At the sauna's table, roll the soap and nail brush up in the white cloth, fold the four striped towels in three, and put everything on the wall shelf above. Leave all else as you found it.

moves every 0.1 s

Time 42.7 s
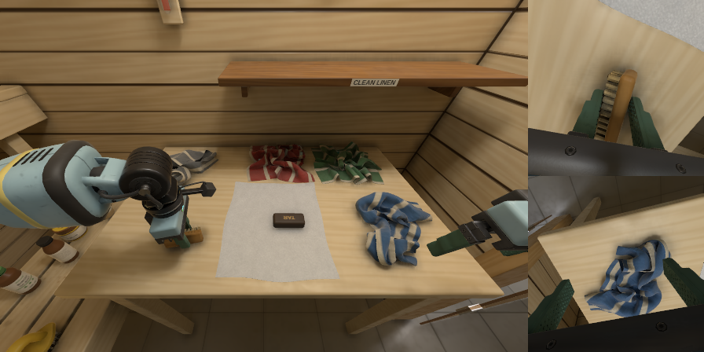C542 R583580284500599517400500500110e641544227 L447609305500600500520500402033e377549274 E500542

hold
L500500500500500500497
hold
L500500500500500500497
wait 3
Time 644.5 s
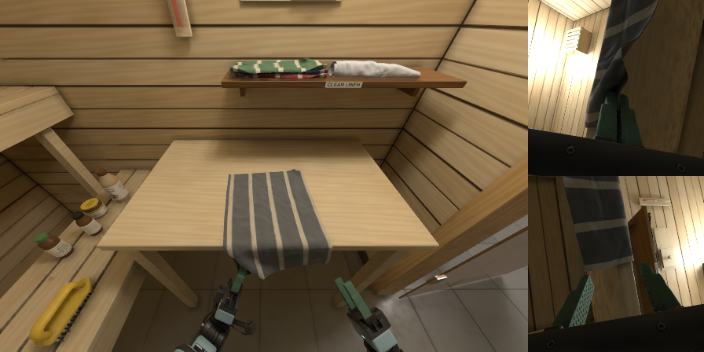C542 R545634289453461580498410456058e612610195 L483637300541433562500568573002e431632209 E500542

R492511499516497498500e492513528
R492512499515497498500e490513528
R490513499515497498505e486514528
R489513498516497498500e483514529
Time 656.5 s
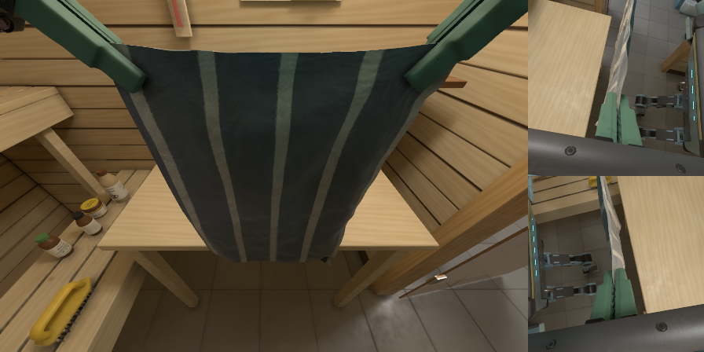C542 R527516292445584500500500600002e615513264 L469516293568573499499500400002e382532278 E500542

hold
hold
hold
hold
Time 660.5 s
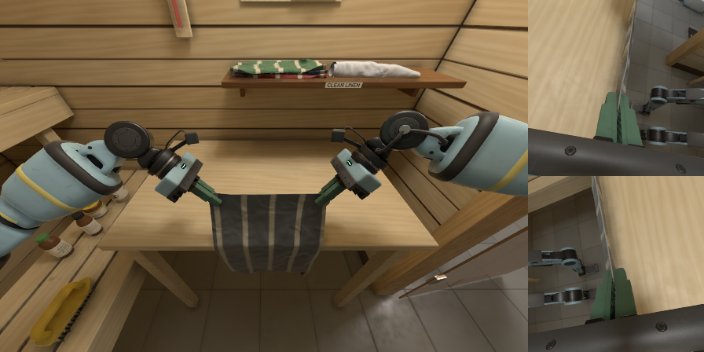C542 R528589320441580489500514599002e618547273 L469589321569572489500485401002e379571273 E500542

R500492534506500499500 L500491534507500500500
R500490535506500500500 L499489535507499500500
R500488535507500500500 L499488535506499500500
R501487534507501500500 L500488534506500500500
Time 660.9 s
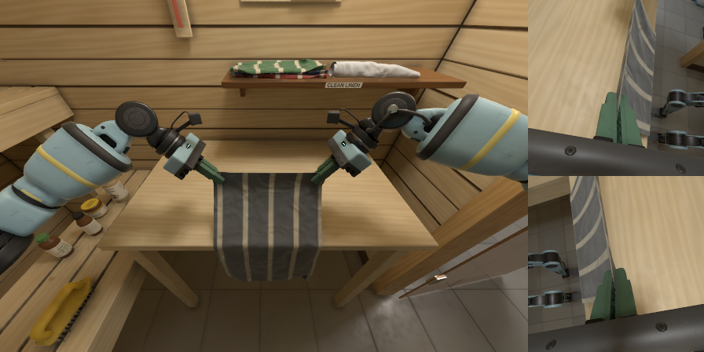C542 R528585335442581496500505600002e611546278 L469585336569572496500495400002e385569279 E500542

R500487534507501500500e486492510 L500488534507500501500
R500487534507500500500e485492510 L500487534508500500500
R500487533507500500500e483493512 L500487533508500500500
R500487533508500500500 L500487533508499500500
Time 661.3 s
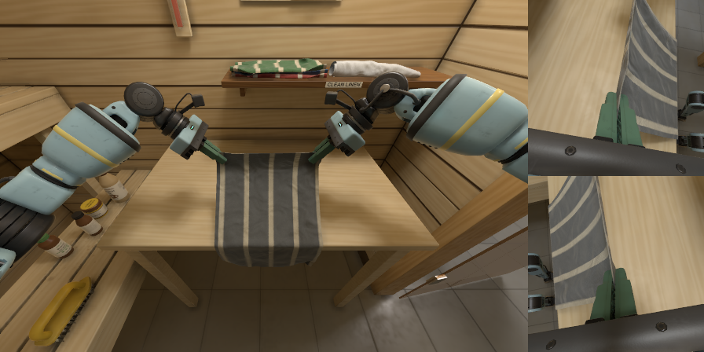C542 R528579350442581504500495600002e604543283 L469579350569573504499506400002e393564285 E500542

R501485533508500500500 L500484533508499500500e516484511
R501485531508500500500 L500484531508500500500
R500488525507501500500 L500488525506500500500
R500492518505501500500 L500492518505499500500
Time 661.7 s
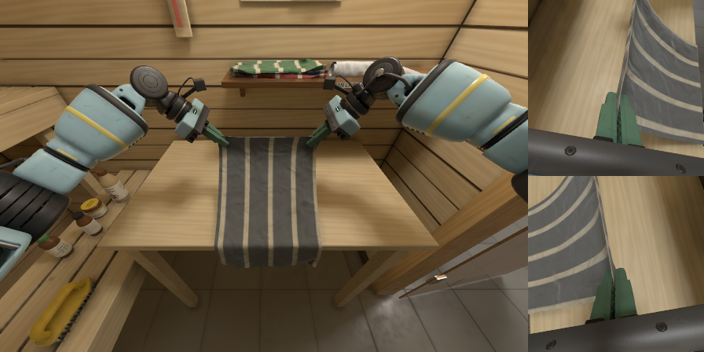C542 R528574362442580513500484599002e597541287 L469574362569572511500515401002e400558289 E500542

R500495510 L499494510
hold
hold
hold
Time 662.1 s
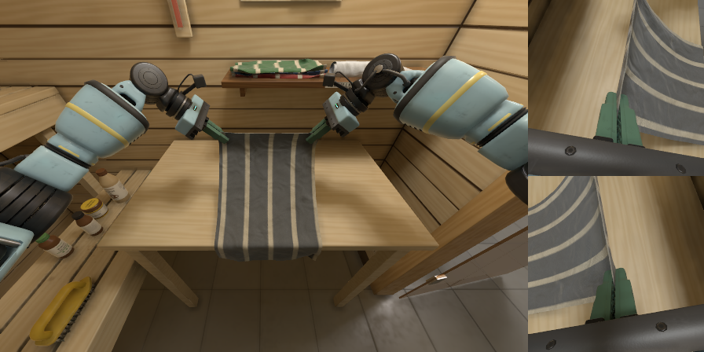C542 R528573364442580514500483599002e595540288 L469573364569572513500517401002e401557290 E500542

hold
L500500500
hold
hold
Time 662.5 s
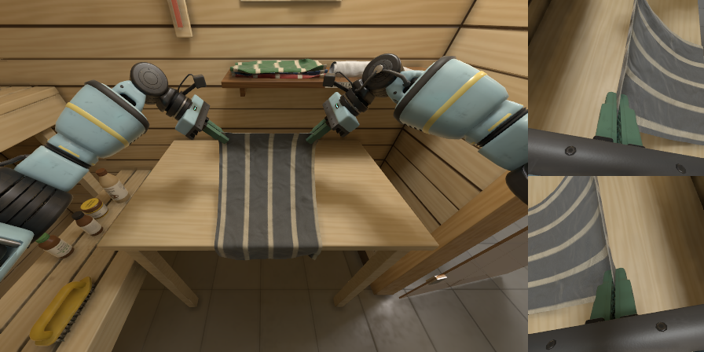C542 R528573364442580514500483599002e596540288 L469573364569572513500517401002e401557290 E500542

hold
hold
hold
hold
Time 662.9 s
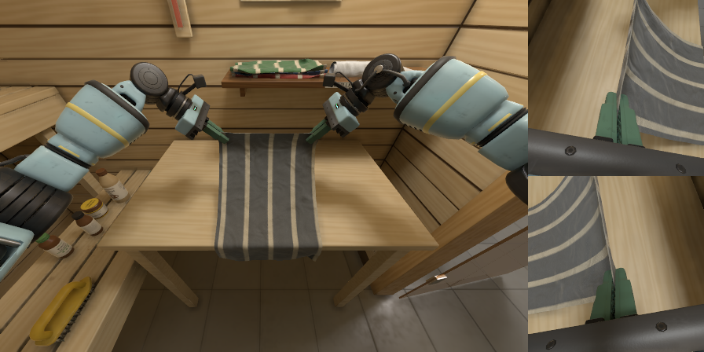C542 R528573364442580514500483599002e596540288 L469573364569572513500517401002e401557290 E500542

hold
hold
hold
hold
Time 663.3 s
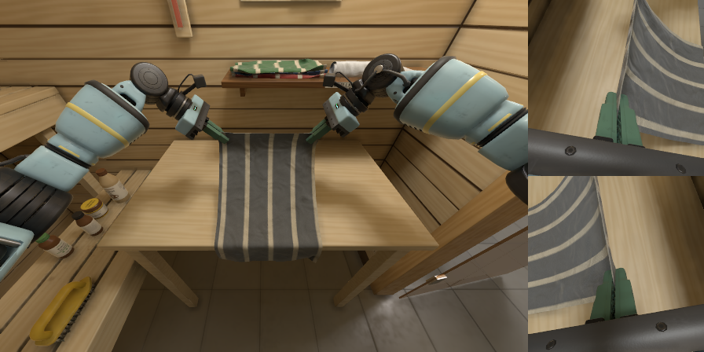C542 R528573364442580514500483599002e596540288 L469573364569572513500517401002e401557290 E500542

R500504502502500499500 L500505502502500501500
R500510505504500499500 L500511505503500502500
R500517507505500499500 L500518507504500502500
R499522508506501499500 L501523507506500503500
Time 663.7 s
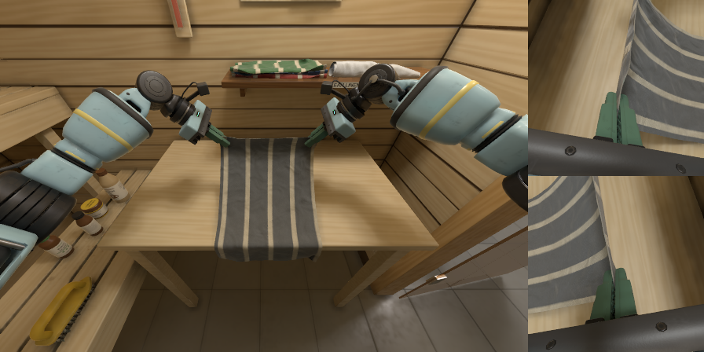C542 R528578366443580518500478597002e596542288 L469578366567573516500522402002e402559290 E500542

R499524506507501498500 L500525506507499503500
R500524504507500498500 L500524504507499502500
R500524502508500499500 L500526501508500501500
R500526500509501500500 L500527499509500501500
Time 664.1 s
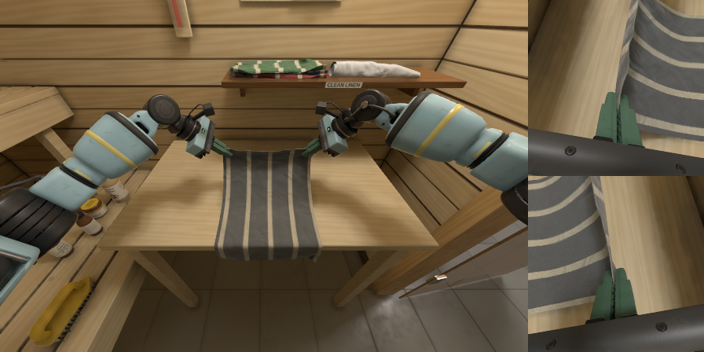C542 R528588367444579526500469595002e599548287 L469588367564573523499531405002e399566288 E500542

R501524498509501500500 L500524498509500500500e487515490
R501521496508500500500 L500520496508500500500
R500517491508500500500 L499517491508500500500
R500514485508500500500 L500515485508500500500
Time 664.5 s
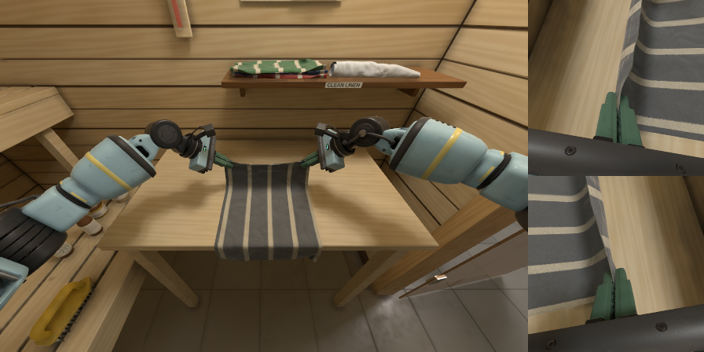C542 R528598364444574537500456590002e605552283 L469598364564569534499544410002e393572283 E500542

R500511479508500500500 L500511480508500500500
R500509476507500500500 L500510476507500500500
R500509476507500500500e518498486 L499510476506500500500
R500509478507500500500 L499510477506500499500
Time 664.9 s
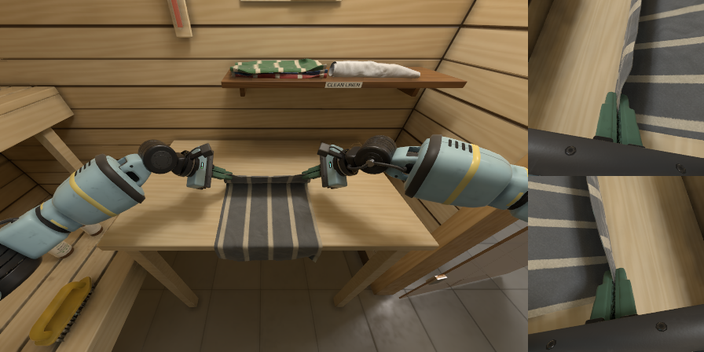C542 R528602354444570545500446584002e613553277 L469602354564565541500553415002e385577275 E500542

R500510479506500500500 L500509478506500499500
R500510478505500500500 L500509478506500500500
R501510478505500499500 L500509478506500501500e486503484
R501509478506500499500 L500509478506500500500
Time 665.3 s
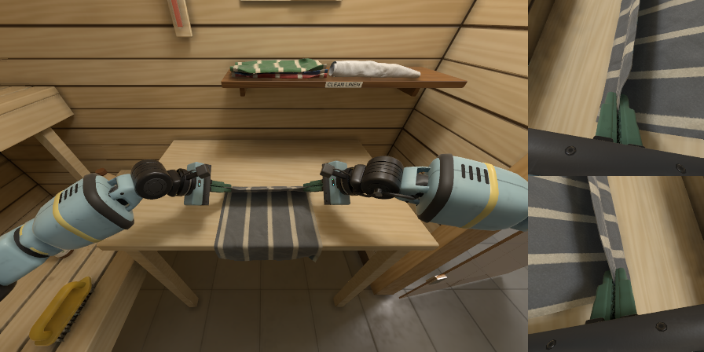C542 R528606344445566550500439579002e619555272 L469606345564561547500561421002e378581268 E500542

R500508478506500500500 L500508478505500500500
R500508478505500500500 L500508477504500500500
R501507478504500500500 L500507477504500500500
R500507478504500500500 L499507478504501500500
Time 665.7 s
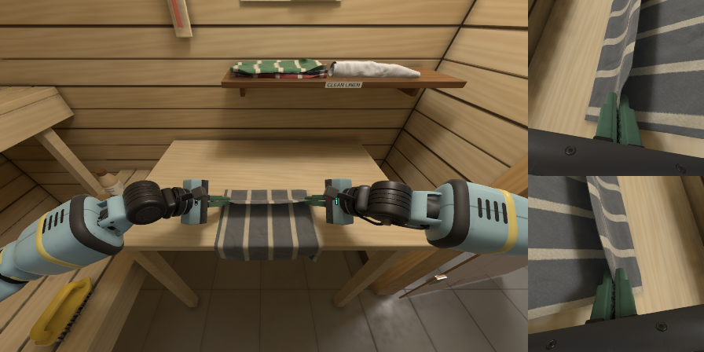C542 R528609334444562555500434575002e623560266 L469609335564558550500566425002e373583260 E500542

R500505482504500500500 L499505482504501500500
R500504487 L500504487503500500500
R501502494501500500500 L500502493
hold
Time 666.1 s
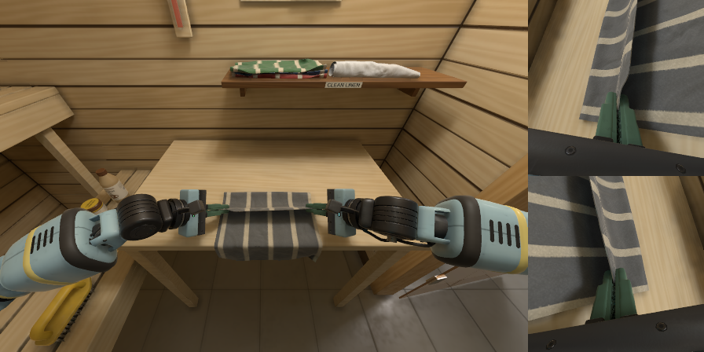C542 R528610330444560557500432573002e625563262 L469610330565556552500569427002e371585256 E500542

R500500500
hold
hold
R500500500500500500520 L500500500500500500520
hold
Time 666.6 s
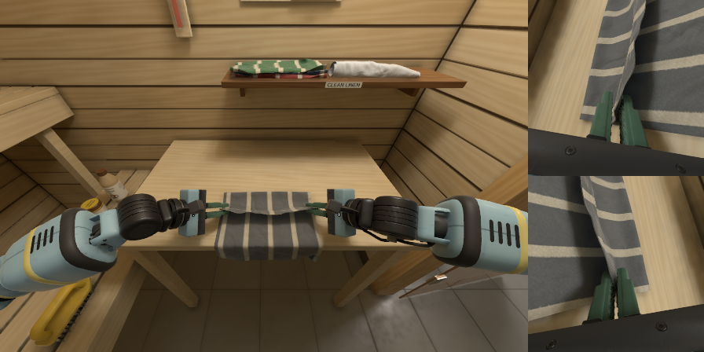C542 R528610330444561557500432573013e625563262 L469610330565556552500568427018e371585256 E500542

hold
hold
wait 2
R504496495 L496496496
R508492491 L491492493
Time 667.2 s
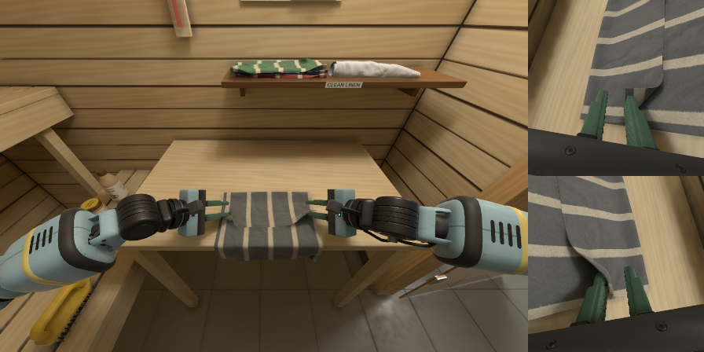C542 R528610329444561557500432573022e626562261 L468610329565556552499568427022e370584255 E500542

R510489490 L488490491
R509489490 L489491491
R509490491 L489491491e489487492
R509491492 L490491492
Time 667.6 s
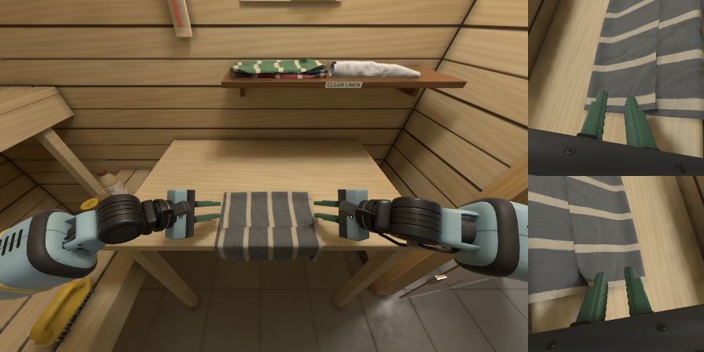C542 R533605325444560557500432573022e630560256 L463606325565556552499568427022e366580251 E500542

R506494495 L494494495
hold
R500500500
hold
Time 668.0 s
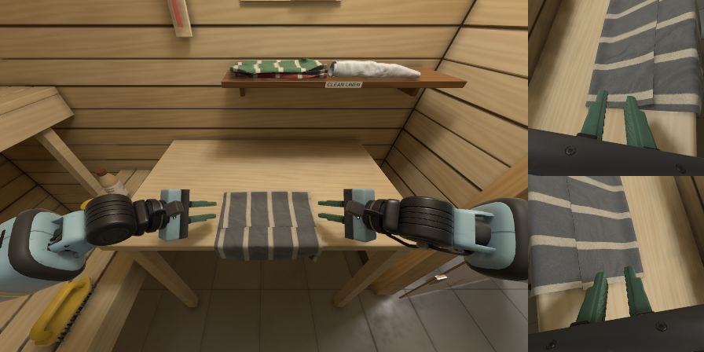C542 R534604323444560557500432573022e631558254 L462604324565556552500568427022e364578250 E500542

R500500499501500500503 L499500499500500500503
R504498497504499500500 L496498496503500500500
R508496493507499500506 L493496493507499501503
R512495488511499501500 L491494488511499501500
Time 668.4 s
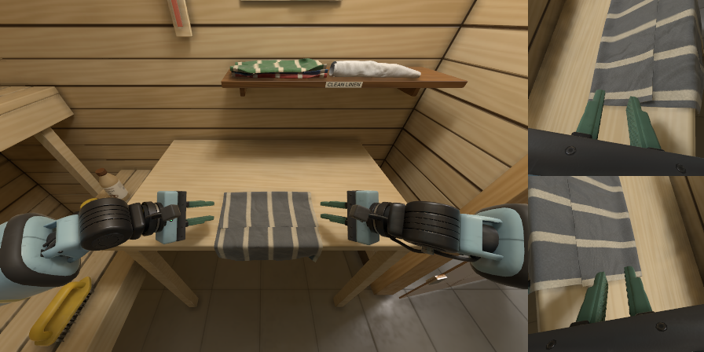C542 R536603322443557559500428569022e633559251 L460603323564554555500572430028e362577247 E500542

R514494486514498502510 L489493485514499501504
R511495487512498501500 L491494487512499500500
R507497491508498501500 L496497490509499500500
R503499493506498501500 L497499493507499500500
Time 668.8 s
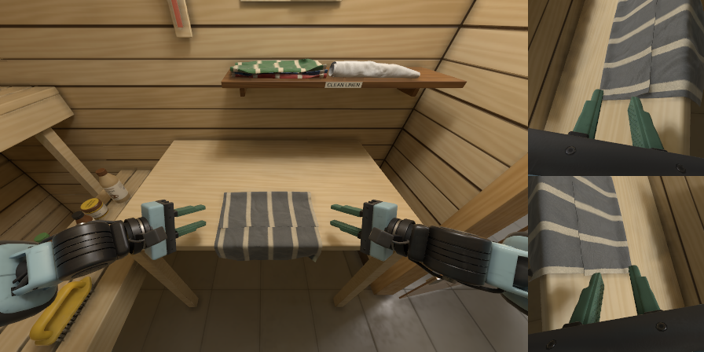C542 R540601317441545566500417556032e637560241 L457601317563544564500583444032e358577239 E500542

R503499493506499501500e503512484 L497499494506499501500
R503499493507499500503e502518482 L497498493506500501503
R501499493506499500500e500521483 L498498494506500500500
R499499494505499500500e498522485 L500500495505500500500
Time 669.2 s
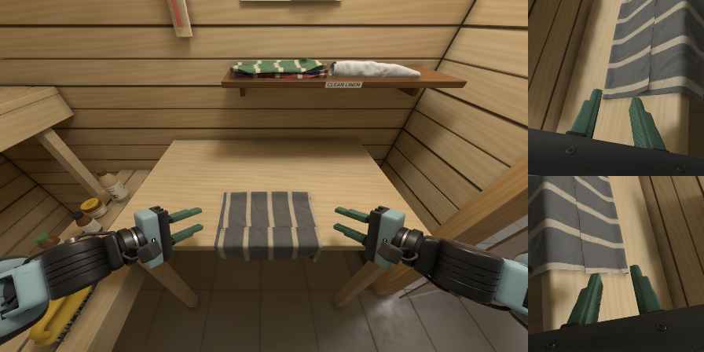C542 R541600314439539569499412548035e638566234 L455600314562538568500587452035e357577234 E500542

R500501495504500500500e498522484 L500500495504500500500
R501501495504500500500e497521484 L500500495504500500500
R500500495505500501500e497520484 L500500495505500500500
R500500495505500501500e496519485 L500500495505500500500
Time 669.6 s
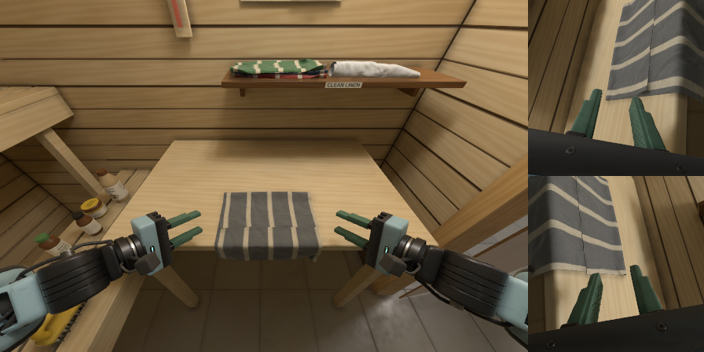C542 R541600311438534571500409542035e637575227 L455600312562534571499591458035e357579231 E500542

R501500495505500500504e496519482 L500499494505499500504
R501502491507500500500e491527475 L500501491507499500500
R501503488509500500500e487534466 L500502488510500500500
R501504485511500500503e482536460 L501503486511500500503
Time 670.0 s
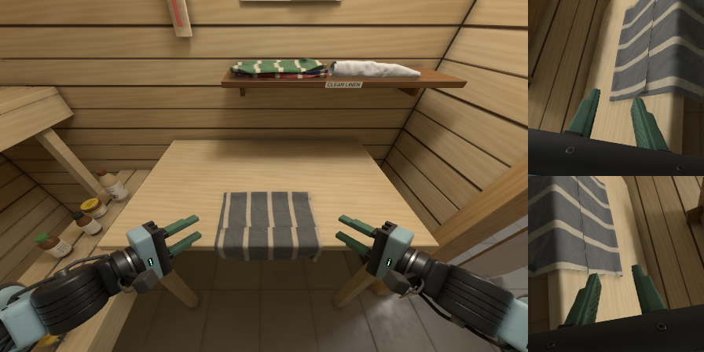C542 R541600308438526574500405533039e633586216 L455600308562526574500595468039e357582225 E500542

R501505483513500499500e478534455 L501504484513500499500
R501508481515501499503e475530453 L500506482515500499503
R500509481516501500500e475523456 L500508481516500500500e523537448
R500510483516500500504 L500509482517500500504e534541442
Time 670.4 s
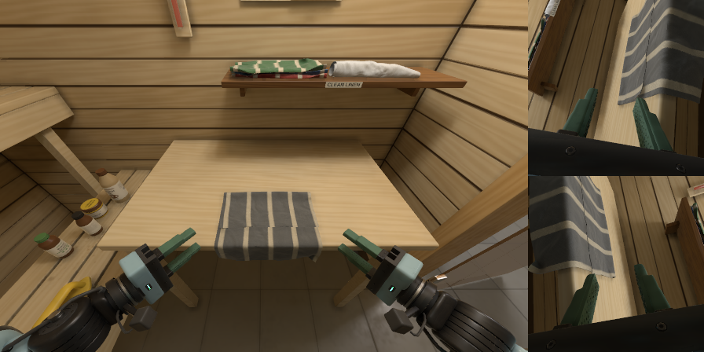C542 R541603300439509579500401511045e624598197 L456603301562509578500599488045e363594208 E500542

R499511485516500500500 L500511484517499500500e544540441
R498513485516500500503 L501514485516499500503e551537445
R497516485516501500500 L503516486516499500500e559533450
R496519486516501500504 L504517486516498500504e564528457
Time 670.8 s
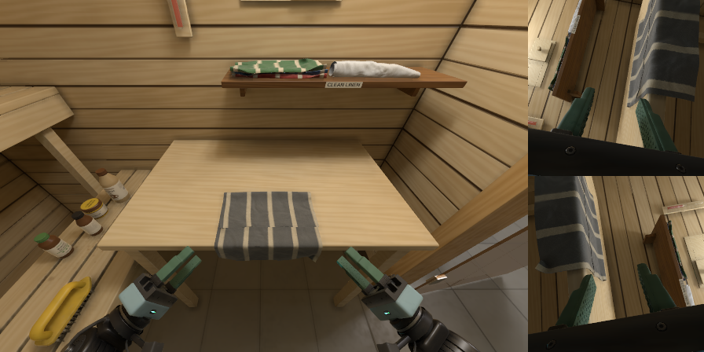C542 R541608294440490579500401487052e616603186 L456608294561489578500599513052e385610184 E500542

R493521487516501500500 L507521486516498500500e566523466
R492523488516501500503 L508523487516499499503e562519478
R493524490516501500500 L508523490516499499500
R493524493516501500500 L508524493516499499500
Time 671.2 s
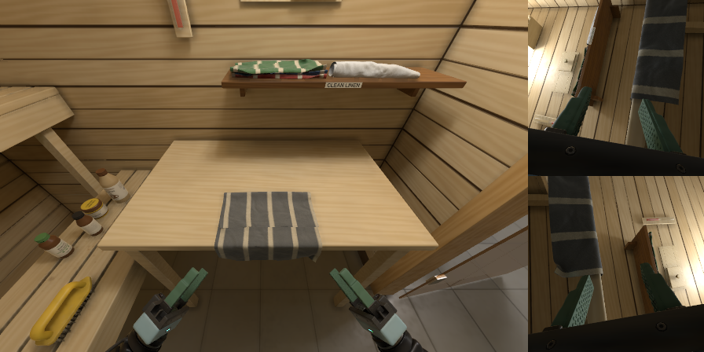C542 R538618288441471575500407464059e610608186 L459618289559471575500593536059e411619174 E500542

R493523496516501501500 L507523496516499499500
R494523499516501501503e492516526 L506523499516499499503
R495523502516501501500e491516531 L506522501516499499500
R495523504516501501500e487517533 L506522503516499499500
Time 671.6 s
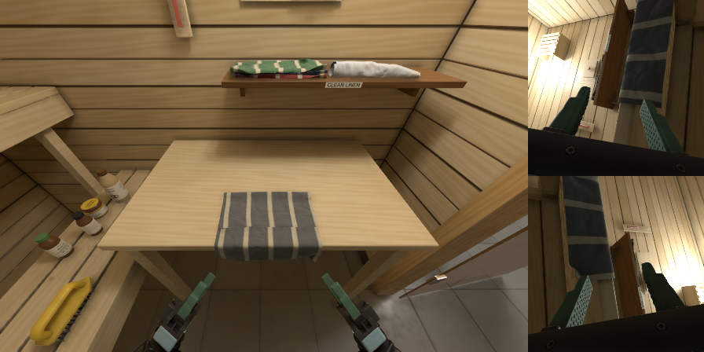C542 R535628287443452567500418442062e606615197 L461628288557452567500582558062e425625180 E500542

R494523506516501501500e483517535 L506523506516499499500
R494522507515502500500e481516535 L506523507515499499500
R496518507512501500500e483512530 L504519507512499499500
R498513505508501501503e487508523 L503513505508499500503
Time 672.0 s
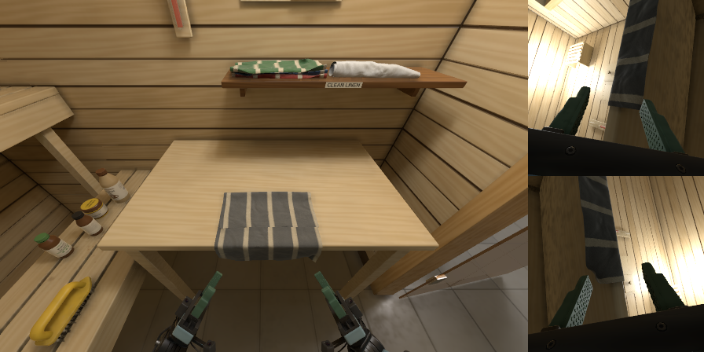C542 R533637290445438556499433426062e598622211 L464638290555438556501567574062e431630195 E500542

R498507503504500500500e493504513 L502506503504500500500
R499502501501500500500 L501502501
hold
hold
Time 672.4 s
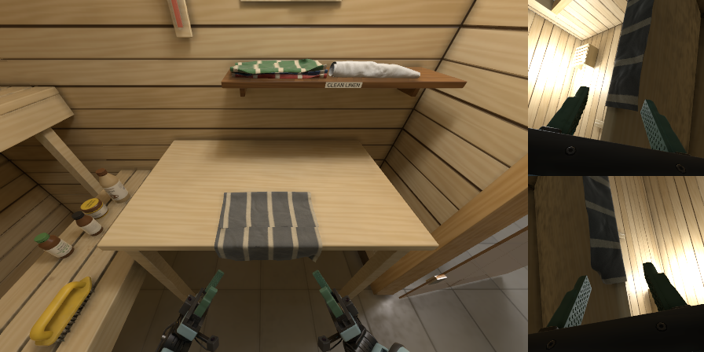C542 R533639291446436554499436423065e596623214 L464639291555436554501564577065e432631199 E500542

hold
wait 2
R500500501 L500500501
R499500506 L501500505
R497500511e499501512 L502500511
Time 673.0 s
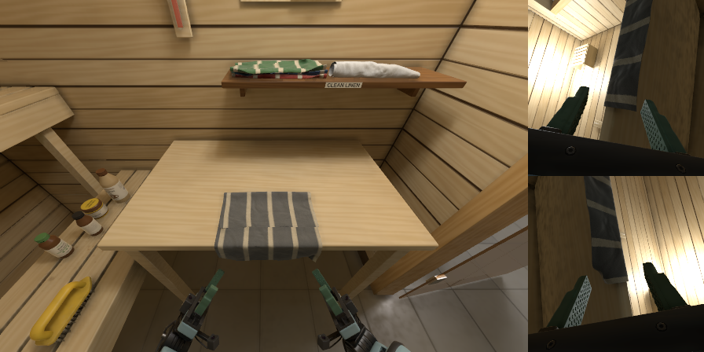C542 R532639292446436554499436423065e596623215 L464639292555436554501564576065e432631199 E500542

R496499517e499500519 L504500517
R496499520e499499523 L505499520
R495498520e498498522 L506498520
R495497517500500500497e500498520 L505497517500499501497
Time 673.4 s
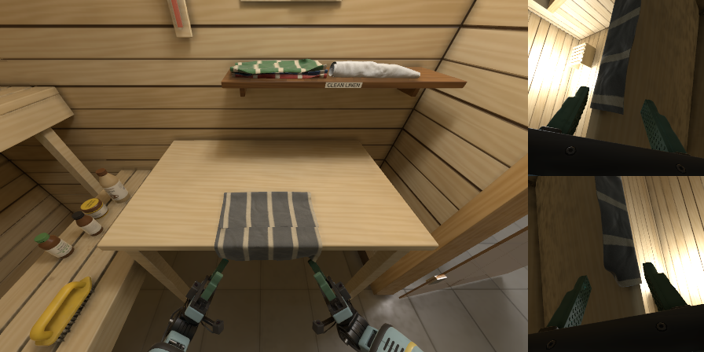C542 R530639300446436554499436423065e595623223 L467639301555436554500564577065e433632206 E500542

R495493514e503496517 L505493513
R495489511500500500496e507494514 L505489510500500500494
R495483508e510492511 L504484508
R496482505500500500478e512491509 L503482505500500500478
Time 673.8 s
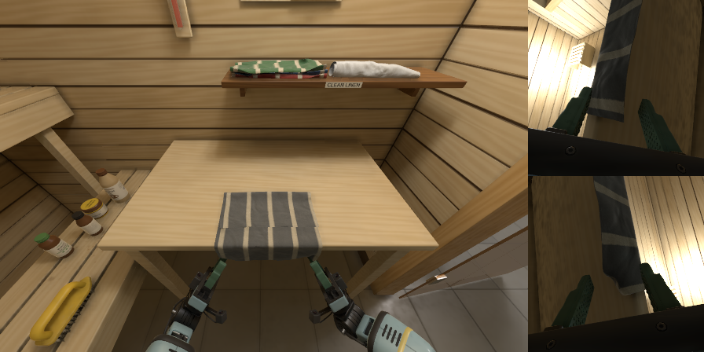C542 R528633305446436554500436423051e598621230 L468633305555436554500564577052e434632208 E500542

R497487501499500500500 L503487500
R498495497499500500468 L503495497498500500468
R499500495498500500500 L502499495497500500500
R499501495497500500478 L501501495497500500490
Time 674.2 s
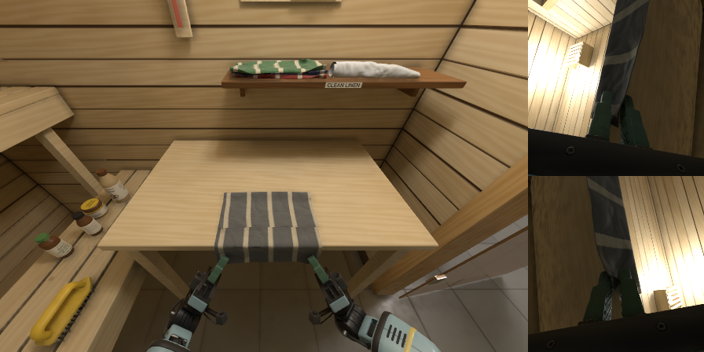C542 R528631303446437556500434425005e601619230 L469631304555438556500566575012e434631205 E500542

R500501496497500500500 L500502496498500500494
R500502497498500500500 L500502497498500500494
L500502499499500500490
hold
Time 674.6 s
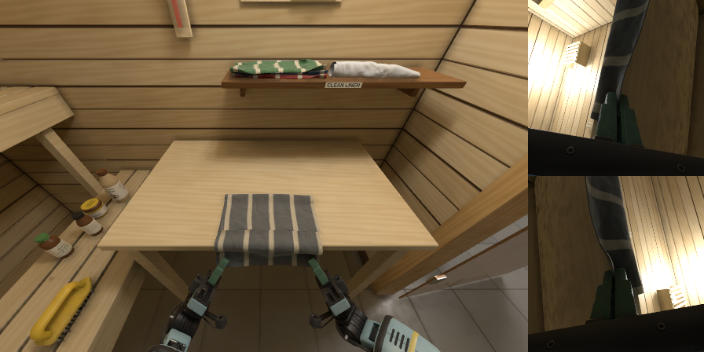C542 R527632302446439557500432427002e601619228 L470632303555439557500568573002e434631203 E500542

hold
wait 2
B499500500
B491500500
B477500499
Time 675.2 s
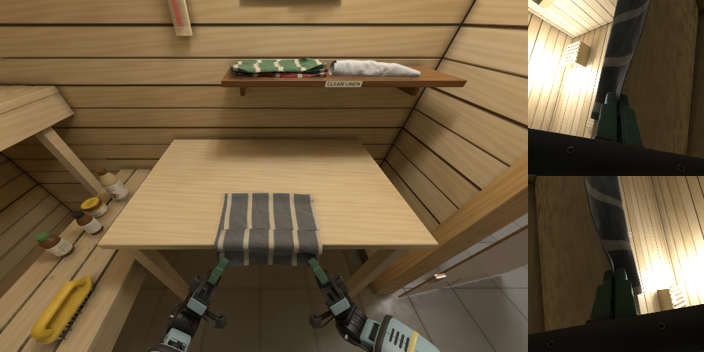C542 R527632302446439557500432427002e601618228 L469632302555439557500568573002e434631203 E500542

B467500499
B468500499
B481500500
hold
